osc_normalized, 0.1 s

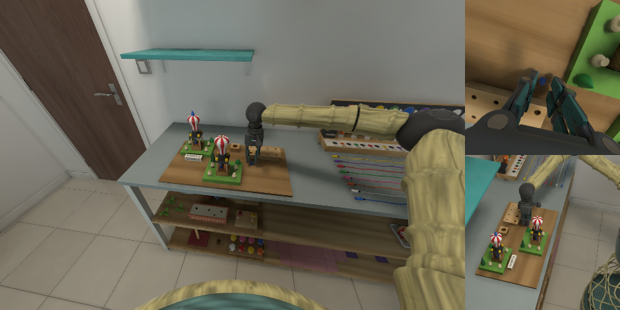R 744 -88 59, 0 0 -100, 13 99 0, 27. Camera 136 1 555, 78 1 -62, 1 -100 0

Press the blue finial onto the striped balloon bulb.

[0.001, 0.000, -0.055, 0.000, 0.000, 0.000, 0.51]
